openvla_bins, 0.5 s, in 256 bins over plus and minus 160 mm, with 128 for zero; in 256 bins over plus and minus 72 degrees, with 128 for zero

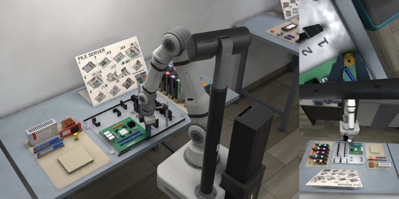R -8 162 1760, 1 80 59, 25 57 -78, 21. Base. Camera 1208, -1 -80 -59

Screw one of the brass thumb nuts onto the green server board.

128 128 128 129 179 166 0 128 128 128
